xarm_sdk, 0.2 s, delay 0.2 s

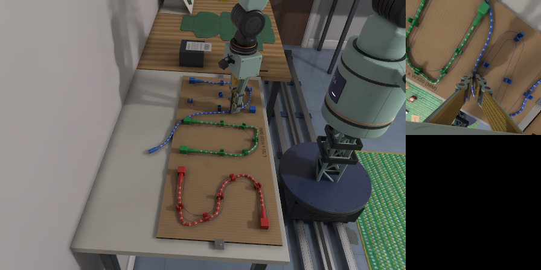R 566 181 26, 0 0 -100, 42 -91 0, 6. Camera 677 1101 757, 0 -72 -70, -100 -4 4
arm.set_servo_cartesian([566.1, 180.7, 26.5, -180.0, 0.0, 24.7])
arm.set_gripper_position(29)

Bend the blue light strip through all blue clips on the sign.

arm.set_servo_cartesian([598.6, 159.3, 43.0, -180.1, -0.3, 20.2])
arm.set_gripper_position(0)
